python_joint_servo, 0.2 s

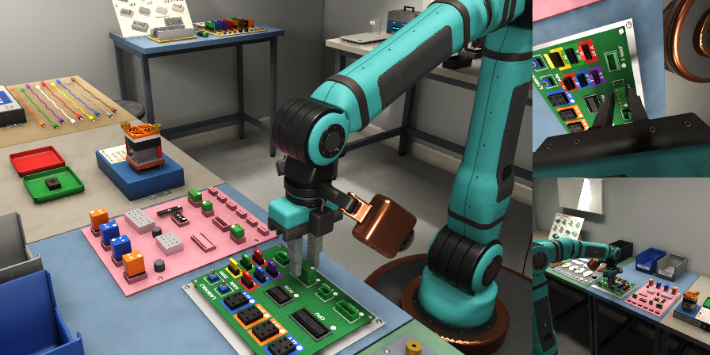R joints -19 -5 115 0 70 -87, 563 169 39, 0 0 -100, -96 -26 0, 26. Camera 838 751 512, -30 -84 -45, -94 34 0
arm.servo_j([-0.326, -0.080, 2.004, -0.001, 1.217, -1.512])
arm.gripper.move(0.026)

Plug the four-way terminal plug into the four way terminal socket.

arm.servo_j([-0.326, -0.084, 1.995, -0.001, 1.230, -1.512])
